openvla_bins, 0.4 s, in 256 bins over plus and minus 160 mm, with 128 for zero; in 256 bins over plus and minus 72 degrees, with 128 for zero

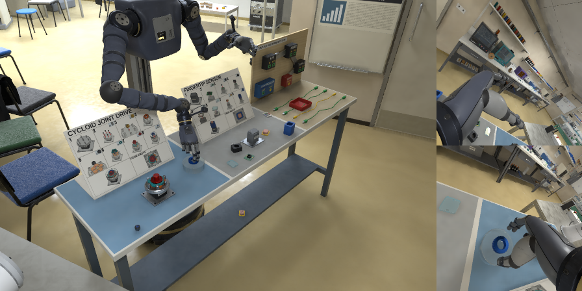R -116 37 1533, -1 83 55, 34 52 -78, 74, tips 15 4 125, 24 91 126, 6 95 125, -10 40 66, -22 39 59. L 110 -463 1589, -29 59 -76, -95 -12 27, 96, tips 15 12 123, 21 -106 124, 4 -106 125, -13 -107 122, -28 -104 102. Base. Camera 963, 1 -83 -56

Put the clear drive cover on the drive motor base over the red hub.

129 145 139 128 128 128 150 128 132 128 128 125 128 128 123 128 128 128 128 128 128 128 128 128 128 128 128 128 255 128 128 128 128 128 128 128 128 128 128 128 128 128 128 128 128 128 128
